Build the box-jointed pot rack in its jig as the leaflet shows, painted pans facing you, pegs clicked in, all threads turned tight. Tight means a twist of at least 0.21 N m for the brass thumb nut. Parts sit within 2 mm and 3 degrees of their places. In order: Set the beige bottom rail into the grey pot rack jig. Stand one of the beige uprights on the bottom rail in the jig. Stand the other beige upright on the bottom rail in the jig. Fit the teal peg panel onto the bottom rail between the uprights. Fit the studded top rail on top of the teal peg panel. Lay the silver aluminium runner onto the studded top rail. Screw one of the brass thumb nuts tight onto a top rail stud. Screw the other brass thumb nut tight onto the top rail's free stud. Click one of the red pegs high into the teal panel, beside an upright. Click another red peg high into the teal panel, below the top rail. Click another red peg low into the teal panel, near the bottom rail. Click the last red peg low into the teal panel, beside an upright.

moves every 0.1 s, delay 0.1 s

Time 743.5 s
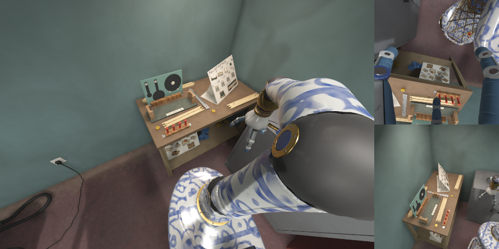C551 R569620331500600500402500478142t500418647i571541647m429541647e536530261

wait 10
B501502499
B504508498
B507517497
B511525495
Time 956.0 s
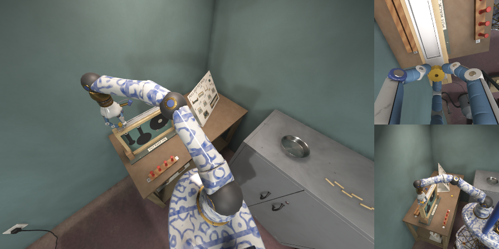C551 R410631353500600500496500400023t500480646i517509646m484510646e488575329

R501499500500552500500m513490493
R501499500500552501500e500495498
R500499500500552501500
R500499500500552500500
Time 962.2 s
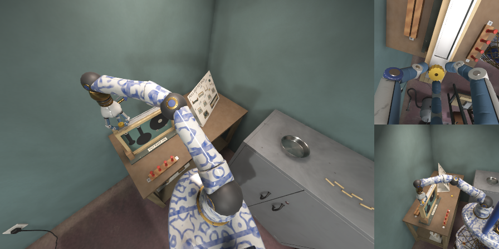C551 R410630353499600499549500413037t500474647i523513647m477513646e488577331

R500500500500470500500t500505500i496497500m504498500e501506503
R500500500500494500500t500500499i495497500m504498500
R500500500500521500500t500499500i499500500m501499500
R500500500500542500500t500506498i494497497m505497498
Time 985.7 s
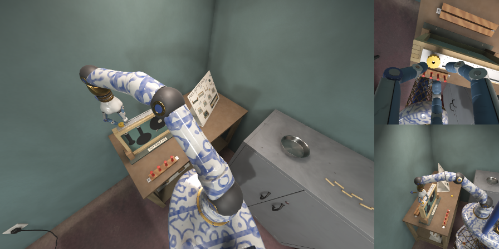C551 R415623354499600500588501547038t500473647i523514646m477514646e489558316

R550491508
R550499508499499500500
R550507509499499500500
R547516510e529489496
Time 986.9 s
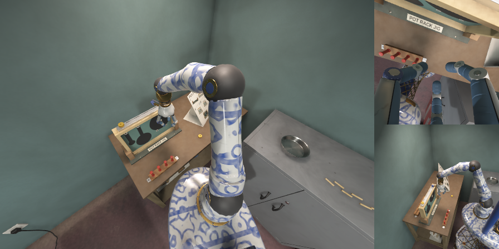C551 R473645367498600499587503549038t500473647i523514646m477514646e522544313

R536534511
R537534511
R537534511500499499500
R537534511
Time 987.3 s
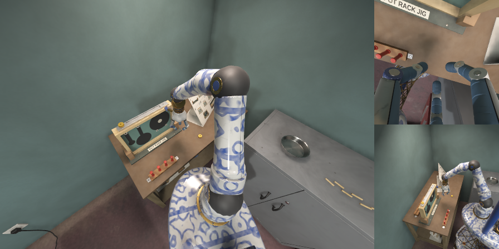C551 R489661372498600499587502549038t500473647i523514646m477514646e528548320

R536534511
R536534511501500500500
R537534511
R537534511
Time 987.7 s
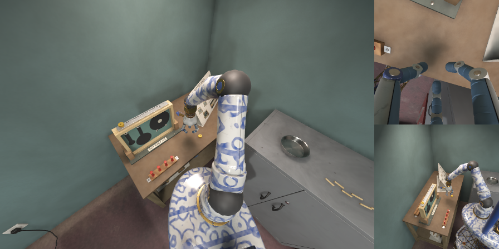C551 R505676377499600499587501550038t500473647i523514646m477514646e534555327

R536533511501499499500e519522516
R531529510
R523522507
R512512503
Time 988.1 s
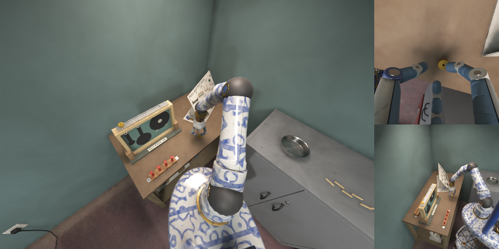C551 R521691382500600500586500551038t500473647i523514646m477514646e542564334

R504503501
hold
R500499500
R500501500
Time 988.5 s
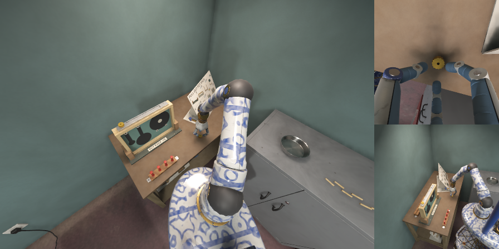C551 R524694383500600500586500551038t500473647i523514646m477514646e543566336

R500511502
R500522504
R500523503
R500517501
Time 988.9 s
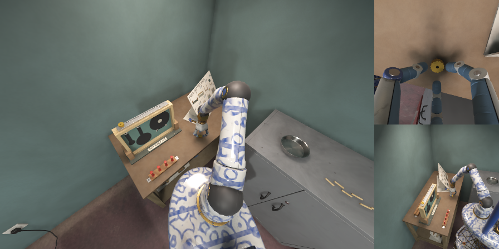C551 R524699384500600500586500551038t500473647i523514646m477514646e543570338

R500508500
R500502500
hold
Rt500503500i498499500m502499500
R500500500t500505500i497498500m504498500
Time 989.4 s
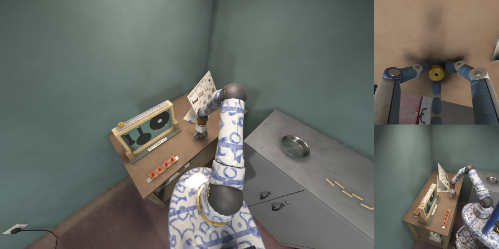C551 R524704384500600500586500551038t500473647i523514646m477514646e542573340

Rt500505500i497498500
Rt500505500i496498500m504497500
Rt500505500i496498500m504497500
Rt500503500i496498500
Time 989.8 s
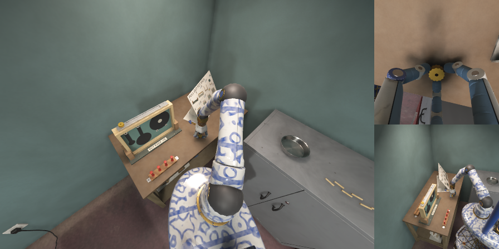C551 R524704384500600500586500551029t500479647i520512646m480512646e542573340

Ri500499500m501499500
Rt500506497i494496497m507496497
Rt500511495i488492493m513492493
Rt500514493i484491491m517490490
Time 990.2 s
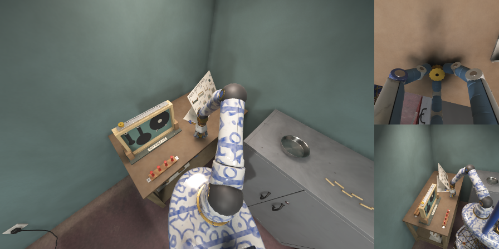C551 R524704384500600500586500551025t500481647i518511646m482511647e542573340

R500498500m516490491
R500493500t500512494
R500487500
R500483500
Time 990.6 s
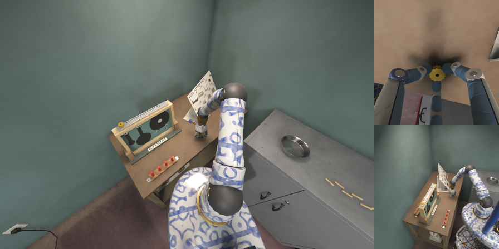C551 R524703384500600500586500551024t500482646i518510646m482511646e542573340

R500483499
R500489499
hold
hold
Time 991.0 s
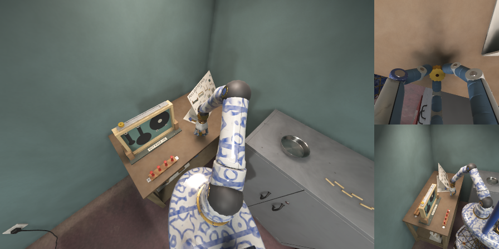C551 R524696384500600500586500551024t500482646i518510646m482511646e542568337

hold
R500500500i484493493
hold
hold
R500500500
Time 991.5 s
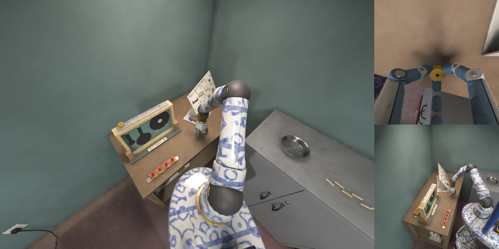C551 R524696384500600500586500551024t500482646i518511646m482511646e542568337

hold
hold
R494491501500490500500
R488481503499479499500
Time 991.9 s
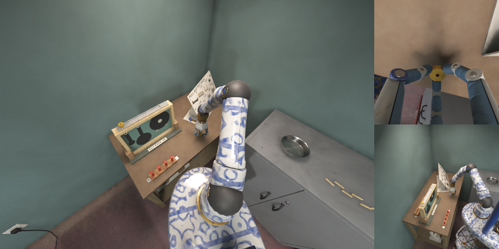C551 R524696384500600500586500551024t500482646i518511646m482510646e542568337

R484475504499473498500e502492494
R483472504499470498500
R483471504498468499500
R482471504498468499500
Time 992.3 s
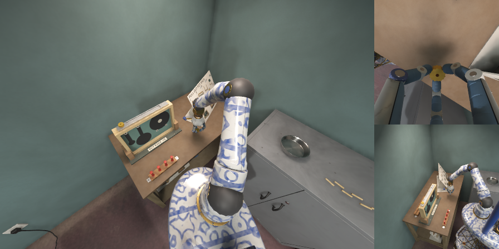C551 R517685386503600499555499583024t500482646i517511646m482510646e543565334

R482471504499468499500
R482472504499468499500t500511495i484492491m517492491
R482471504498468499500
R482471504498468499500e501497498
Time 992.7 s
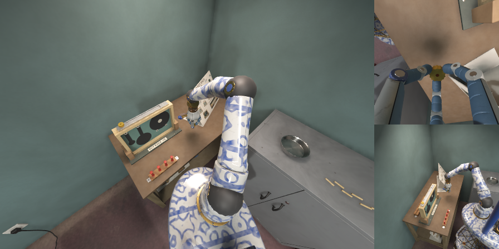C551 R509672387505600500509500600024t500482646i517511646m482511646e542561332

R483472504498468499500e501498499
R483473504498468499500e499499499
R483473504498468499500
R483472504498468500500
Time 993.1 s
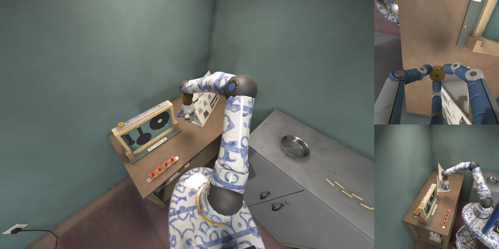C551 R501659389507600500460503592024t500482646i517511646m482511646e542560331

R483472503498468500500
R483472503498468500500
R482472504498468500500
R483473504498468500500e497503504
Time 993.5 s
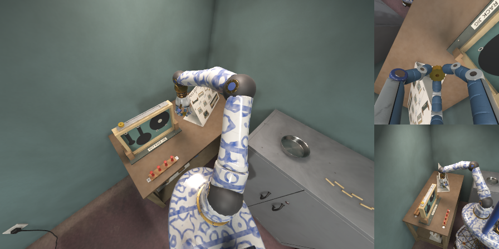C551 R493646391506600500421505561024t500482646i517511646m482511646e540559331

R484473504498468500500e498504504
R484474504499468501500e495504504
R482476504499468501500
R482477504498468501500
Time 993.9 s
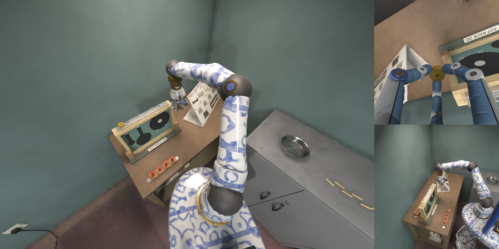C551 R486635393505600501401505516024t500482646i517511646m482511646e539561332

R481480504498468501500
R481483504499468501500
R481486505499467500500
R480488505499467500500
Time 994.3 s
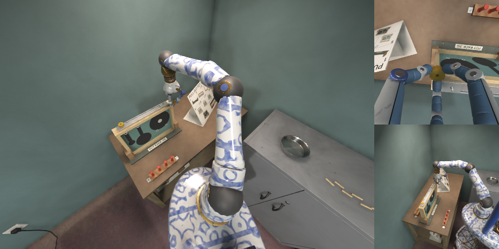C551 R477626395503600501406503467024t500482646i517511646m482511646e534563335

R479491505499468501500e485513509
R479493505499468502500
R479495505499468501500
R479495505499469501500
